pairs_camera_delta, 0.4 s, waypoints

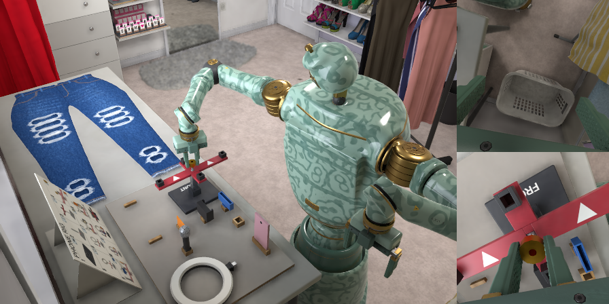R -132 39 1524, 2 79 62, 93 -23 27, 27. L 348 264 1046, 2 79 62, 66 45 -60, 110. Base. Camera 1144, -2 -79 -61

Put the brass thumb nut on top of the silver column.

R: position x=+1 y=+7 z=+6 rotation rx=+0.0 ry=+0.1 rz=+0.1 grip=-4 | L: position x=+0 y=+0 z=+0 | base forward=+0 left=+0 turn_left=+0.0
